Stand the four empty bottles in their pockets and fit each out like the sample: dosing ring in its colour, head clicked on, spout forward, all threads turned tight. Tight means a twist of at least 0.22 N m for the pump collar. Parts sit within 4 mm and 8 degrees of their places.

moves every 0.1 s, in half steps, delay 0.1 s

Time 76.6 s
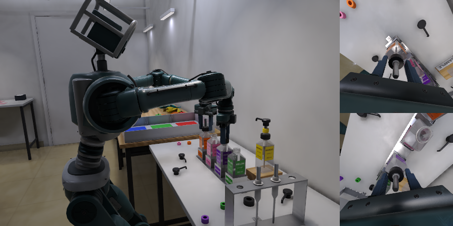C512 R560589514500600500535500594048e536520444 L545589564500600500582500443048e482522602

R500500500500468500460 L500500500500466500460
R500500500500494500462 L500500500500494500490
R500500500500502500500 L500500500500504500490
R500500500500540500500 L500500500500540500490
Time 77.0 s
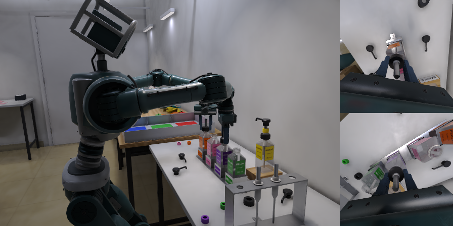C512 R560589514500600500501500600037e536521444 L545589564500600500597500476037e482522602

R499502502500586500500e498488504 L500502500499584502500
R499502502500610500500 L500502500499610502500
R499502502500616500500 L500502500500618500500
R501502503500618500500 L500502500502620501500
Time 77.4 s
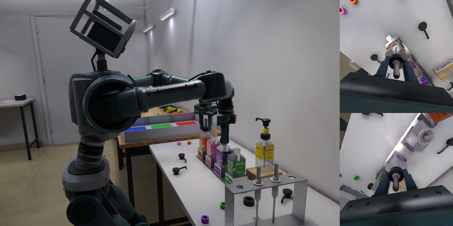C512 R560589514500600499549501587036e536519445 L545589563500600500573500432037e482523603

R501502503501616498500 L500502500502616501500e500502500
R502502501501618498500 L502502501502616501500
R502502501503618499500e497484501 L501502503502618501500
R502502501501618498500 L501502503502620501500
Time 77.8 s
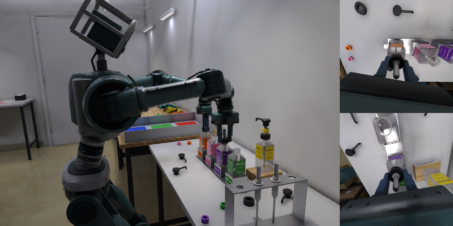C512 R560589514500600499598501519036e535517445 L545589563500600500496500400037e482524603

R503502504501616498500 L501502503502618501500
R504502502499618497500 L501502503502618501500
R504502502499618497500 L502502501503618499500e500500500
R502502501499618497500 L502502501503618499500
